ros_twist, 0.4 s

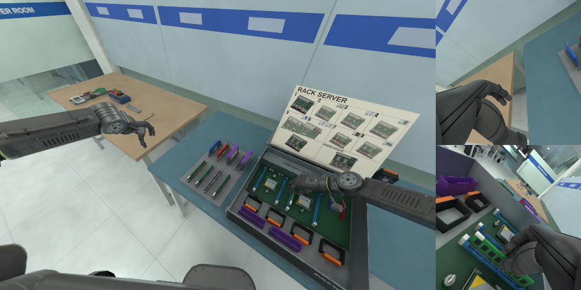R 448 -300 46, 6 10 -99, 50 86 12, 0, tips 12 34 104, 20 46 105, 5 47 105, -8 29 55, -17 33 47. L 545 331 217, 1 0 -100, -100 -1 -1, 58, tips 13 -4 105, 20 -75 105, 6 -74 105, -8 -34 56, -18 -33 50. Base. Camera 132 7 637, 69 6 -72, 8 -100 0

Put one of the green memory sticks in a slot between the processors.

right_twist: {linear: {x: 0.001, y: 0.000, z: -0.001}, angular: {x: 0.00, y: 0.00, z: 0.00}}
right_gripper: {position: 0.000}
right_thumb: {thumb_x: 0.000, thumb_y: 0.000, thumb_z: 0.000}
right_index: {index_x: 0.000, index_y: 0.000, index_z: 0.000}
right_middle: {middle_x: 0.000, middle_y: 0.000, middle_z: 0.000}
right_ring: {ring_x: 0.000, ring_y: 0.000, ring_z: 0.000}
right_little: {little_x: 0.000, little_y: 0.000, little_z: 0.000}
left_twist: {linear: {x: 0.000, y: 0.000, z: 0.000}, angular: {x: 0.00, y: 0.00, z: 0.00}}
left_gripper: {position: 0.058}
left_thumb: {thumb_x: 0.000, thumb_y: 0.000, thumb_z: 0.000}
left_index: {index_x: 0.000, index_y: 0.000, index_z: 0.000}
left_middle: {middle_x: 0.000, middle_y: 0.000, middle_z: 0.000}
left_ring: {ring_x: 0.000, ring_y: 0.000, ring_z: 0.000}
left_little: {little_x: 0.000, little_y: 0.000, little_z: 0.000}
cmd_vel: {linear: {x: 0.000, y: 0.000}, angular: {z: 0.000}}
